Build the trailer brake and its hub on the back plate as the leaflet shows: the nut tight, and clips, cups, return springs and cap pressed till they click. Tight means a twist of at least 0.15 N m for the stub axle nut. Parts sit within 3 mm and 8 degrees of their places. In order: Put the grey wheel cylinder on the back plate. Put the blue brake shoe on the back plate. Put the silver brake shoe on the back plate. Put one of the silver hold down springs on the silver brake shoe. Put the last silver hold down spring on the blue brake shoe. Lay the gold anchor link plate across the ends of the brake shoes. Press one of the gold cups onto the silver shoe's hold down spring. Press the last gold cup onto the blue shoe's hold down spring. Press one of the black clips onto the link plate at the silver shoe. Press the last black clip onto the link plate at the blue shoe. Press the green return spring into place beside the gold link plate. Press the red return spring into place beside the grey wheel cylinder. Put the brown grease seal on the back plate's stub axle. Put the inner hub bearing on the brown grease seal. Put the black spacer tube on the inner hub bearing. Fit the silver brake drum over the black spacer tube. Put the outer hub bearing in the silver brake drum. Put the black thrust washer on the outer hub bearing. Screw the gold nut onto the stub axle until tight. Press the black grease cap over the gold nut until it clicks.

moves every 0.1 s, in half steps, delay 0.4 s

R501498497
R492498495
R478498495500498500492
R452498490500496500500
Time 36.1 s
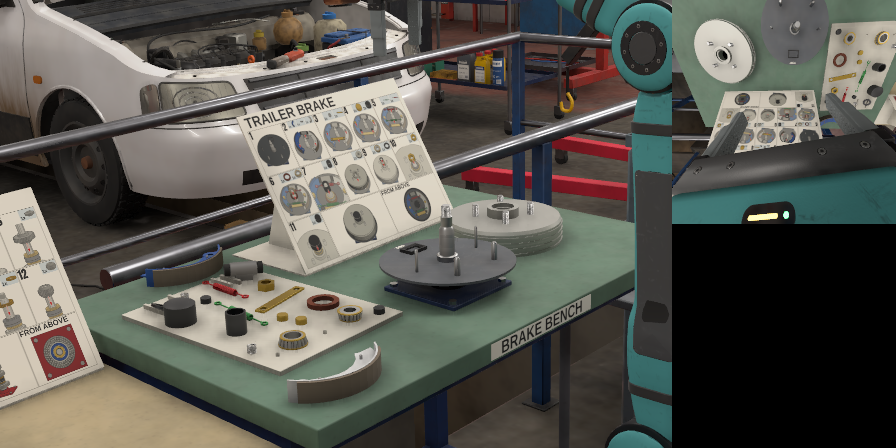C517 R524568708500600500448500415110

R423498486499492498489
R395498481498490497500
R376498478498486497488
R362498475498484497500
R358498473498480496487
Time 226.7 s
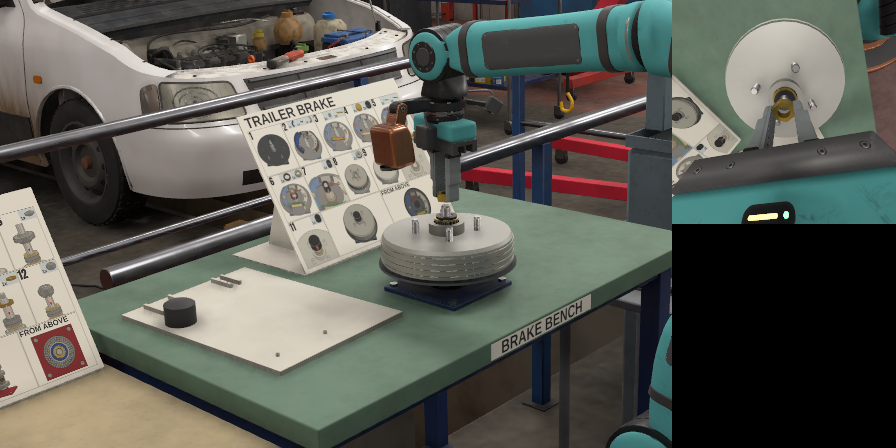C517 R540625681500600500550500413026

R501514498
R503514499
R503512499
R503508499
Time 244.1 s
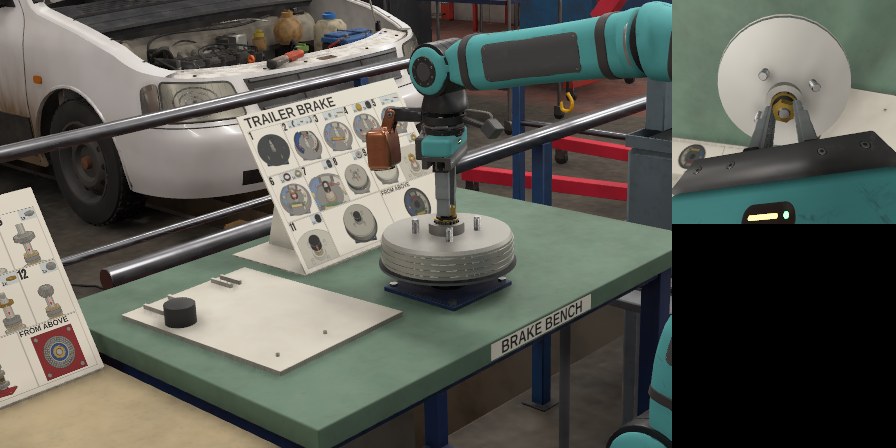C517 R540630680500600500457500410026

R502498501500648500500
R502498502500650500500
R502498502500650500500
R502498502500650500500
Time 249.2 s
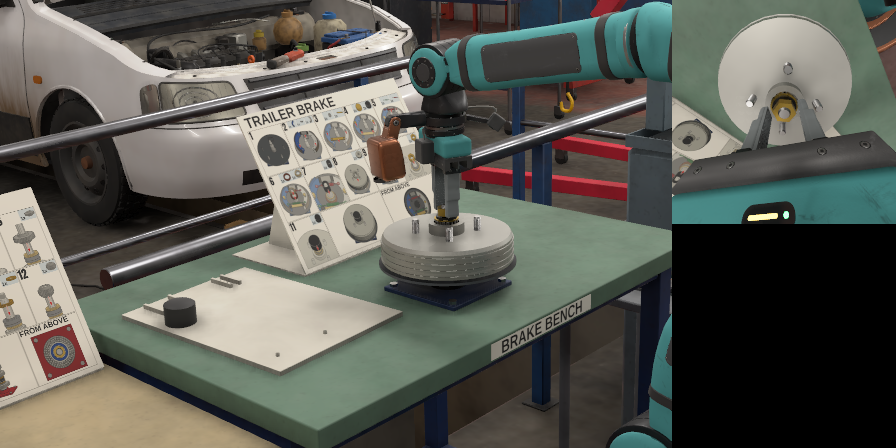C517 R540631681500600501548500412038

R502498499500418500500
hold
hold
hold
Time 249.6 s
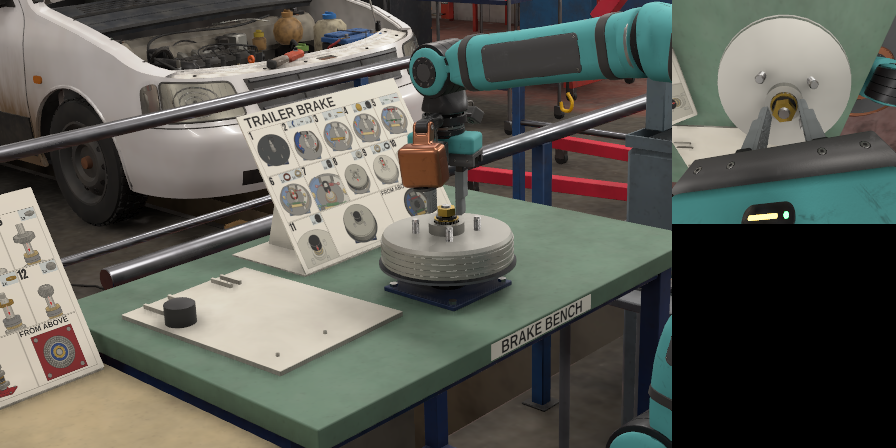C517 R540631681500600500597500474038

hold
R500498498500500500462
hold
hold
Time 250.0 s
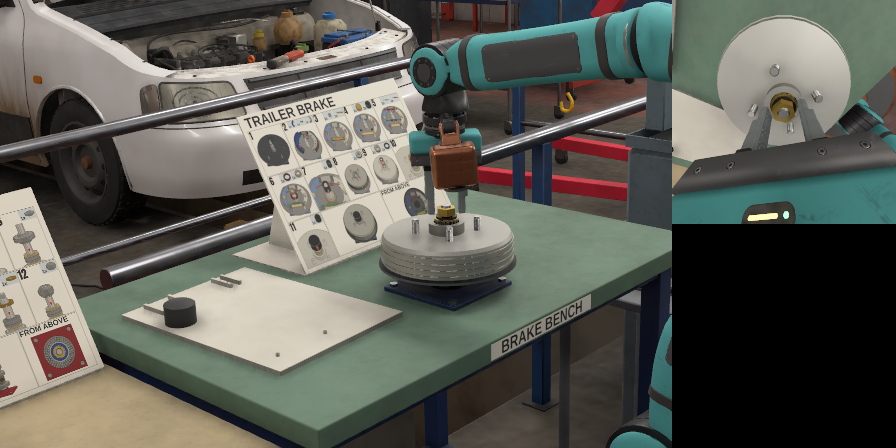C517 R540631681500600500600500500038

hold
R502498500500526500500
R502498500500570500500
R502498500500610500500
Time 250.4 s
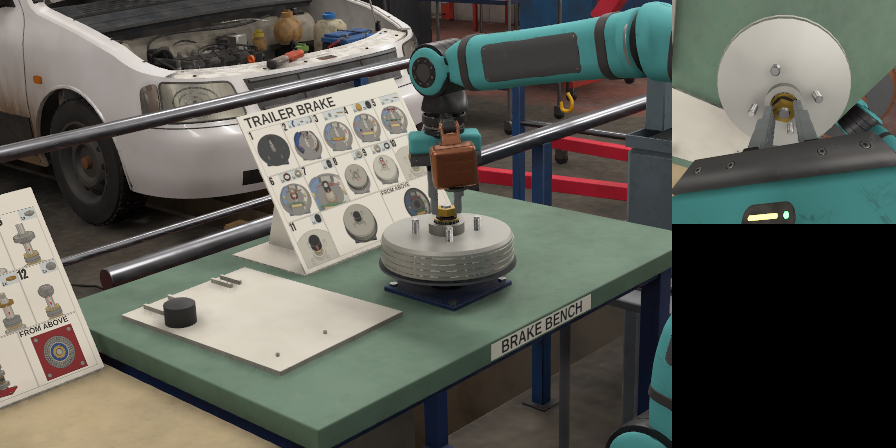C517 R540631681500600500600500500026

R502498500500636500500
R502498499500648500500
R502498499500652500500
R502498499500654500500
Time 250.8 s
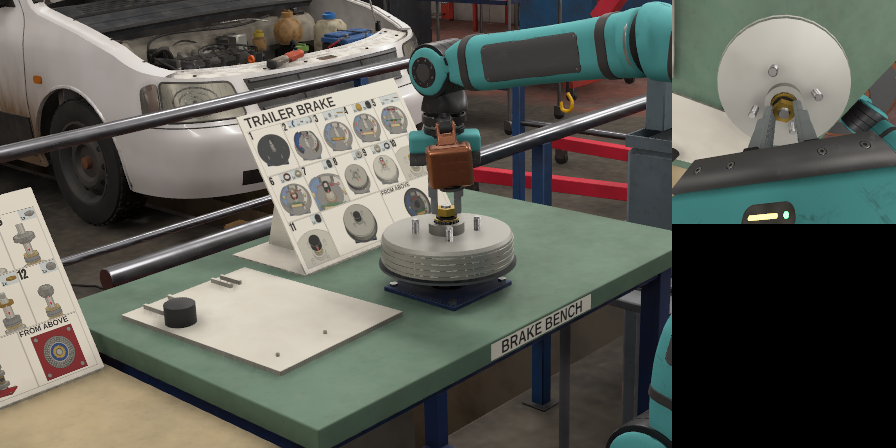C517 R540631681500600500598500481026

R500498500500652500500
R500498500500654500500
R500498500500654500500
R500498500500654500500
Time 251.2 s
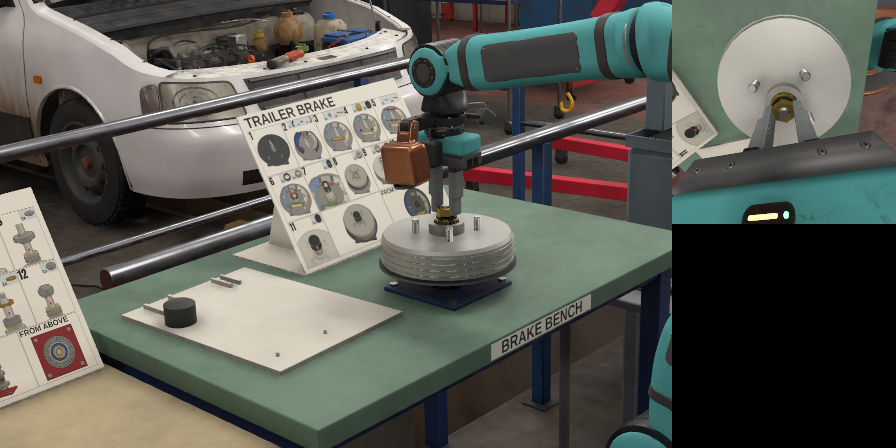C517 R540631680500600500564500423026

R500498500500654500500
R500498500500652500500
R501498502500654500500
R501498501500654500500
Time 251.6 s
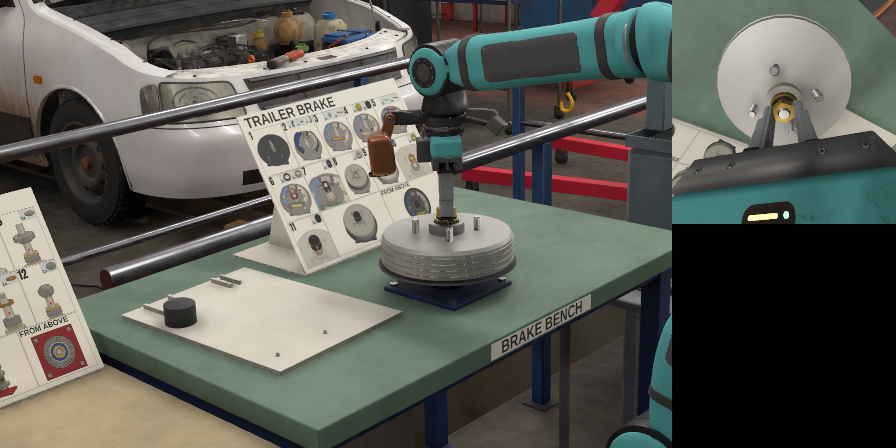C517 R540631680500600500476500403026

R502498501500654500500
R501498503500654500500
R502498502500652500500
R502498502500640500500
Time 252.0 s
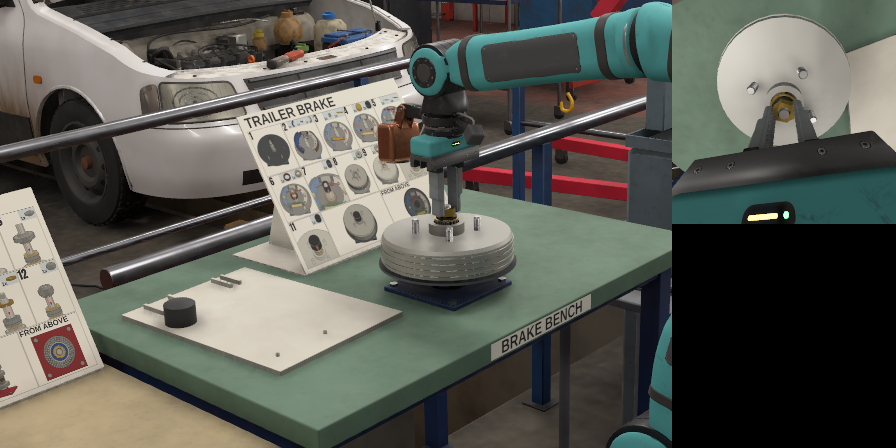C517 R540631680500600499412500452026

R502498501500616500500
R503498501500592500500
R503498501500578500500
R501498502500572500500
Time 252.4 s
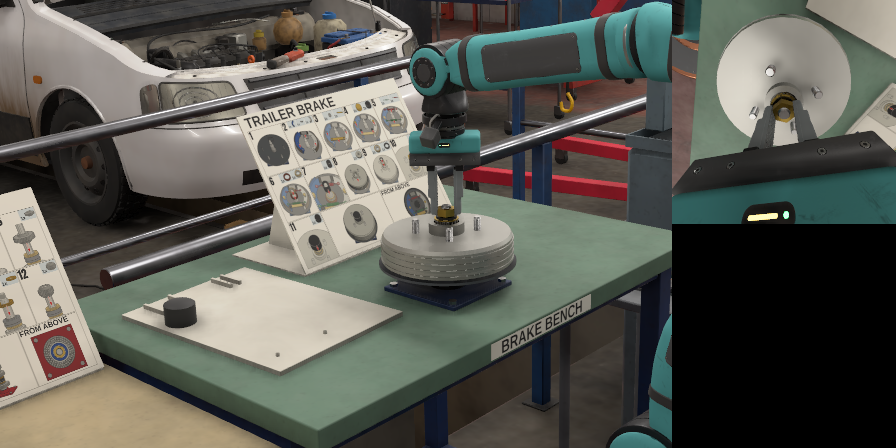C517 R540631680500600500405500532026

R501498501500570500500
R502498501500570500500
R502498501500570500500
R502498501500564500500
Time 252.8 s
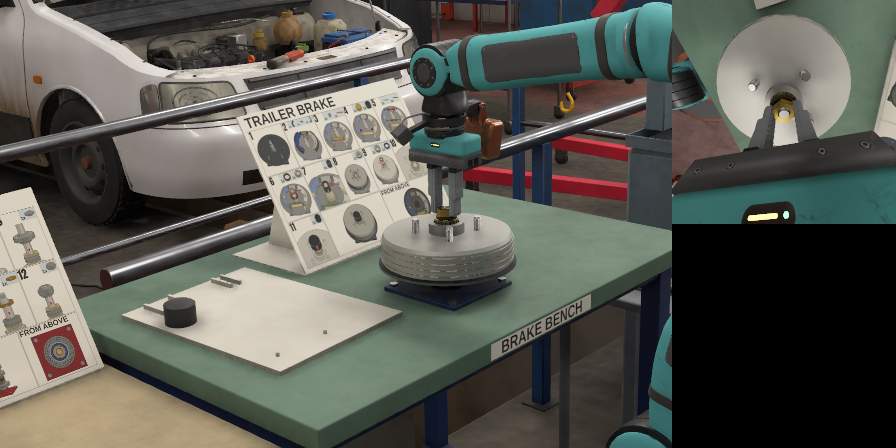C517 R540631680499600500430500572026

R501498498500484500500
hold
hold
hold
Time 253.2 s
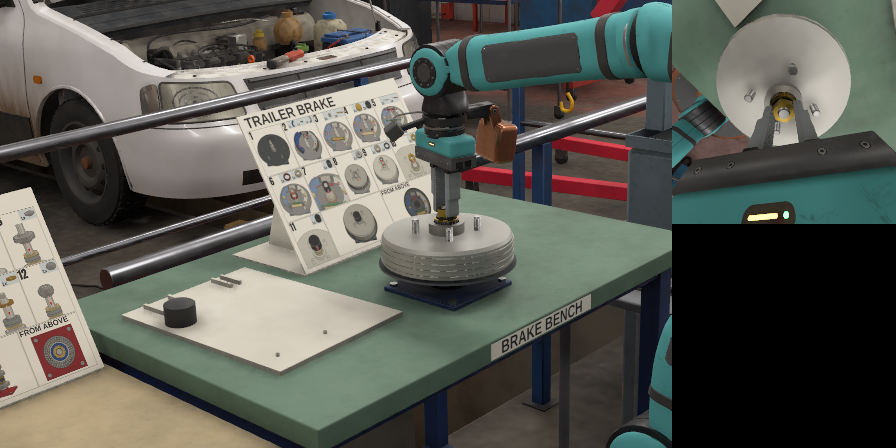C517 R540631680500600500459500591027

hold
R503498499502500501507
hold
hold
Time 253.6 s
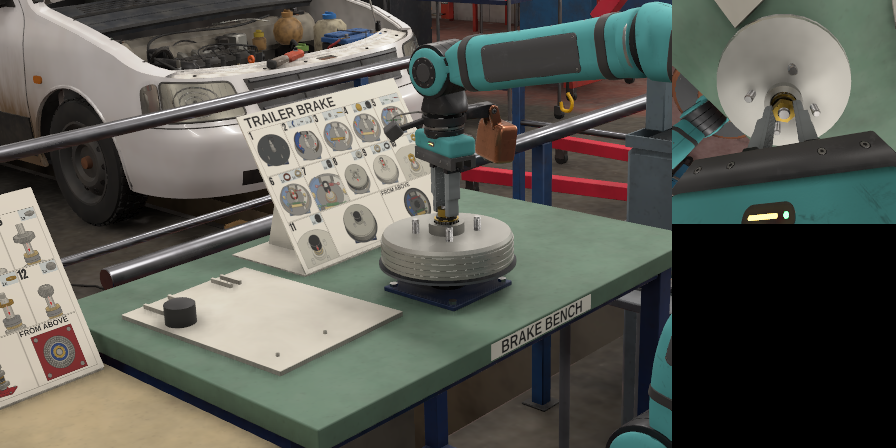C517 R540631680500600500453500588026

R501498498500500500500
R501490498
R500476500
R493456496
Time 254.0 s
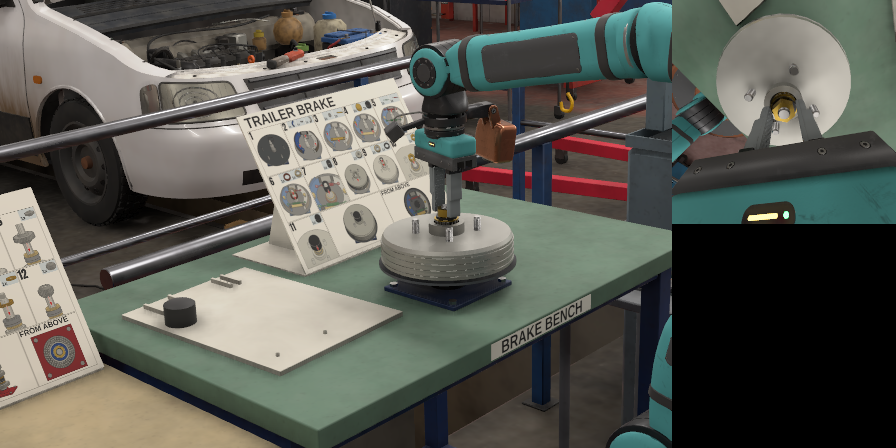C517 R540631680500600500453500588033

R477434492
R448432483500500500506
R414448474
R385470466500500500505
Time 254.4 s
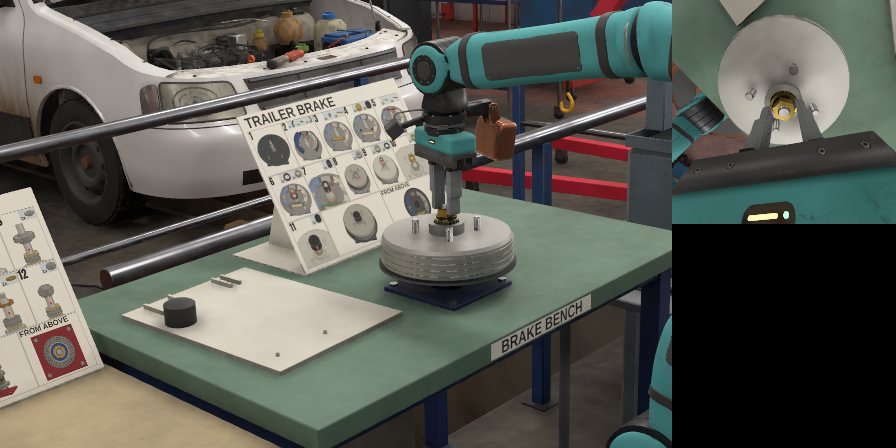C517 R540629680500600500453500588033

R369486462
R361492460499500502505
R359496459
R359498459499500502506
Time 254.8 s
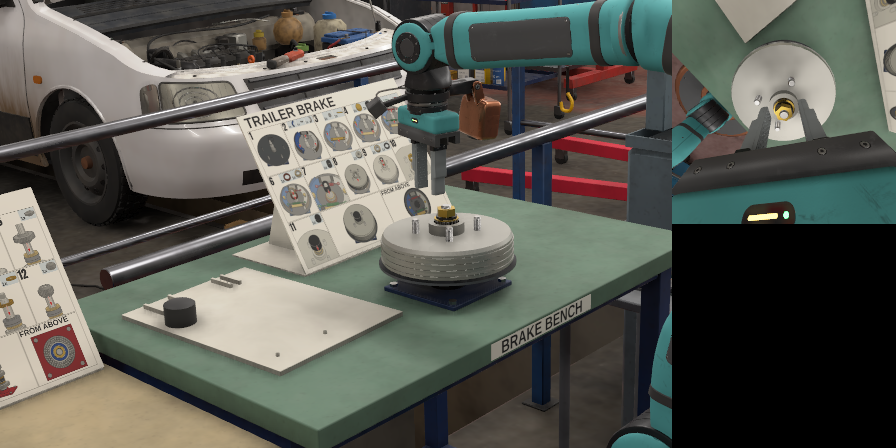C517 R529620677500600500453500588044

R360500457
R357498458499500502504
R357498458
R357498458499500502504
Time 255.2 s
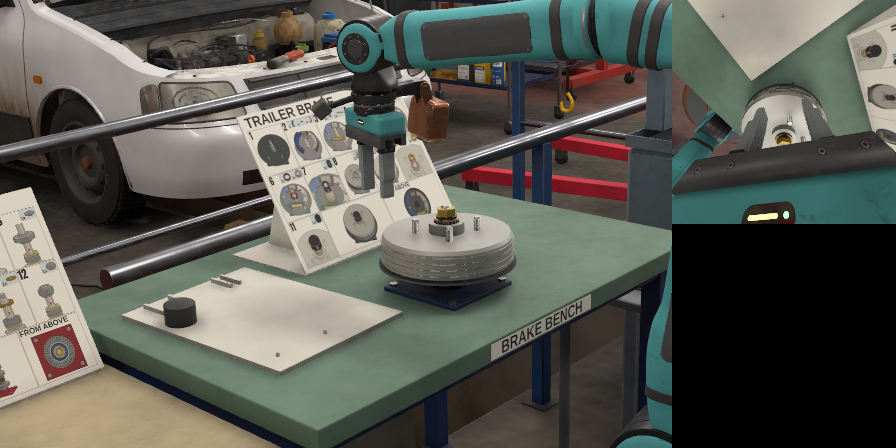C517 R507619671500600500453500588055

R359500459
R359500459
R359500459
R359504459
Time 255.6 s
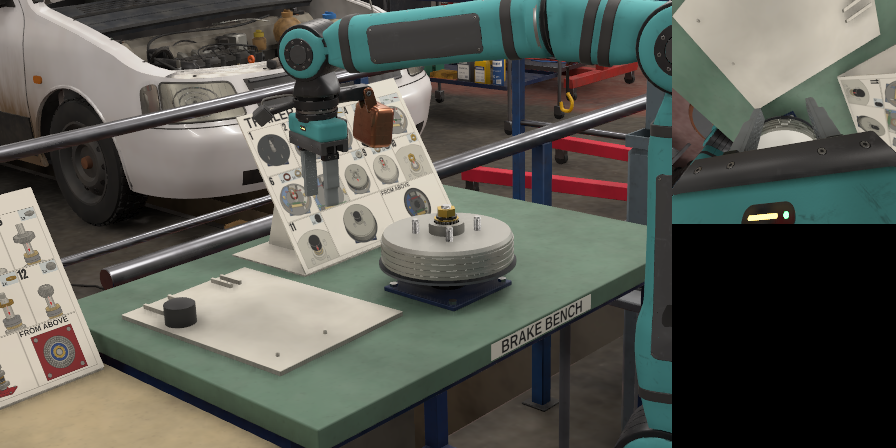C517 R485619665500600501453500588063

R361510460
R365528460
R373548462
R390574469
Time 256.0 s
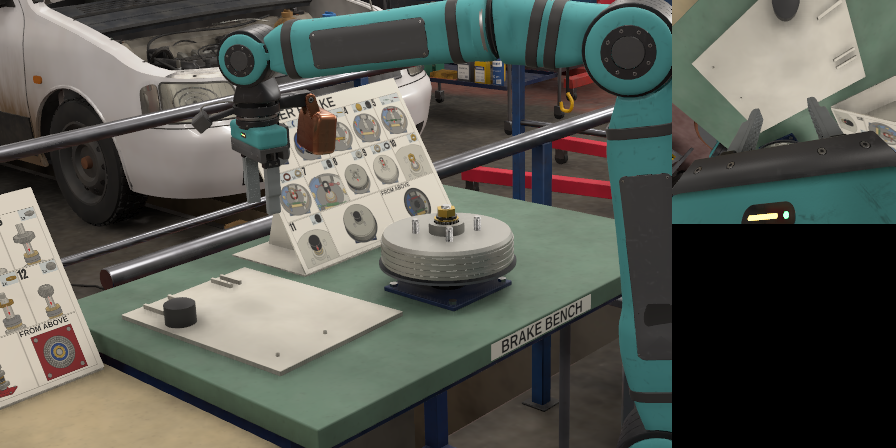C517 R466619660500600501453500588063

R414598475
R439608483
R463606489
R480590494
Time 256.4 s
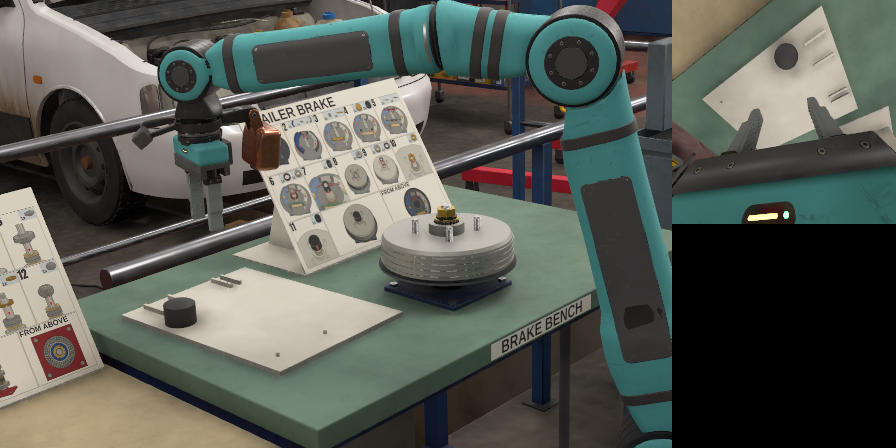C517 R442625653500600500453500588063

R494568499
R500544500
R502524501
hold
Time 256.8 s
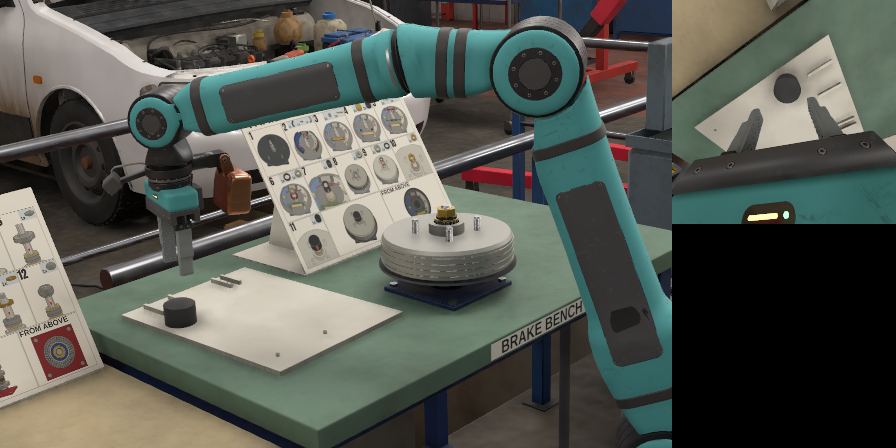C517 R434642651500600500453500588063

hold
hold
hold
hold
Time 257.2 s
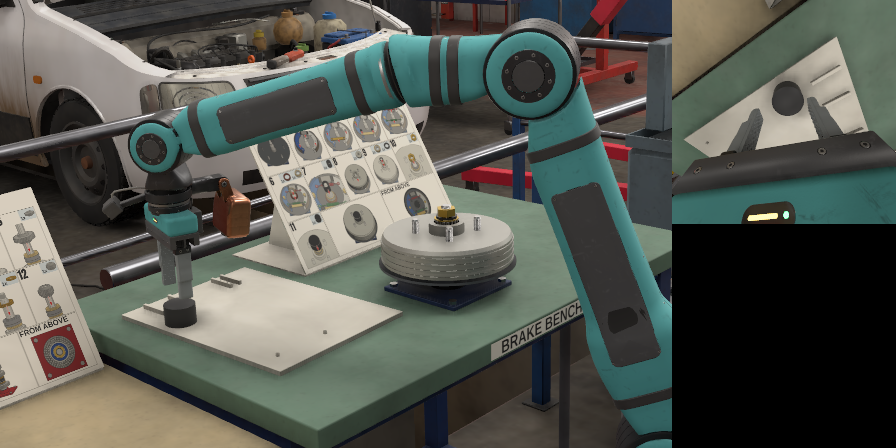C517 R434648651500600500453500588063

R504504502
R504510502
R504524502
R501532503
R501536503
R502534501
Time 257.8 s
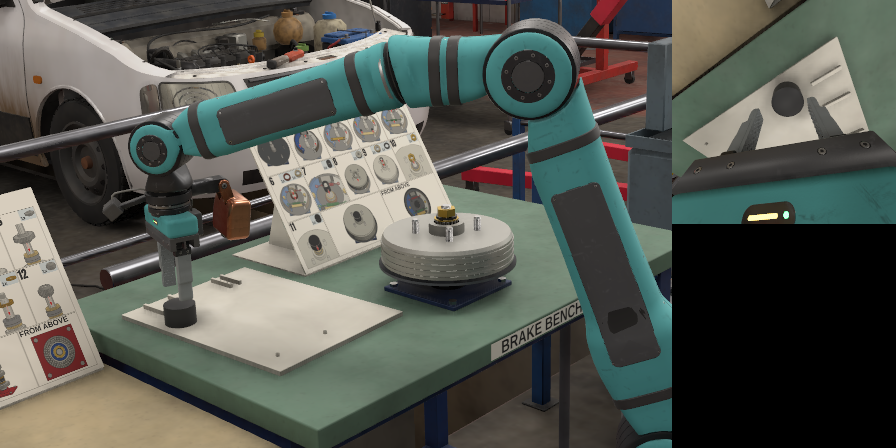C517 R434649651500600500453500588063

R502526501
R503518499
R502510501
hold
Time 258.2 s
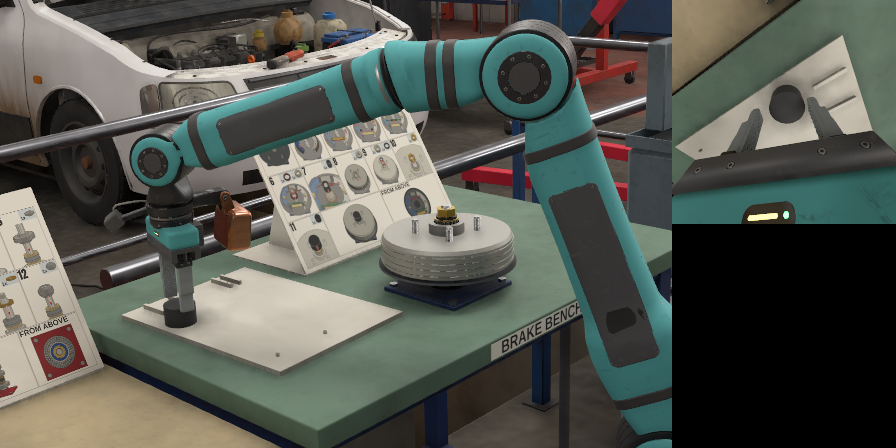C517 R434654651500600500453500588063

hold
R502498501500500500460
R503496499500500500460
R503496499500500500460
